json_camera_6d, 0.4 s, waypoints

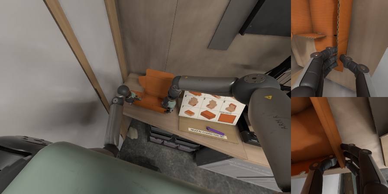R 165 97 788, -8 59 80, 81 51 -29, 5, tips 0 -6 141, 23 10 144, 0 17 145, -23 6 144. L -102 28 832, 16 28 95, -34 92 -22, 0, tips 0 8 144, 23 -7 146, 0 -7 147, -23 -8 146. Base. Camera 718, 0 -64 -77
{"right": {"position": [0.165, 0.097, 0.788], "rotation": [0.580, -0.624, 0.523, 0.810, 0.507, -0.294], "gripper": 0.005, "thumb": [0.000, -0.006, 0.141], "index": [0.023, 0.010, 0.144], "middle": [0.000, 0.017, 0.145], "ring": [-0.023, 0.006, 0.144]}, "left": {"position": [-0.102, 0.028, 0.832], "rotation": [0.928, 0.288, -0.238, -0.339, 0.916, -0.215], "gripper": 0.000, "thumb": [0.000, 0.008, 0.144], "index": [0.023, -0.007, 0.146], "middle": [0.000, -0.007, 0.147], "ring": [-0.023, -0.008, 0.146]}, "base": [0.000, 0.000, 0.000]}

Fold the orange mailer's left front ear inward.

{"right": {"position": [0.164, 0.104, 0.792], "rotation": [0.577, -0.620, 0.532, 0.812, 0.508, -0.288], "gripper": 0.001, "thumb": [0.000, 0.014, 0.129], "index": [0.023, -0.003, 0.139], "middle": [0.000, 0.003, 0.140], "ring": [-0.023, 0.001, 0.141]}, "left": {"position": [-0.097, 0.024, 0.836], "rotation": [0.804, 0.524, -0.282, -0.578, 0.800, -0.163], "gripper": 0.000, "thumb": [0.000, -0.011, 0.134], "index": [0.023, 0.002, 0.142], "middle": [0.000, 0.003, 0.142], "ring": [-0.023, 0.002, 0.142]}, "base": [0.000, 0.001, 0.000]}
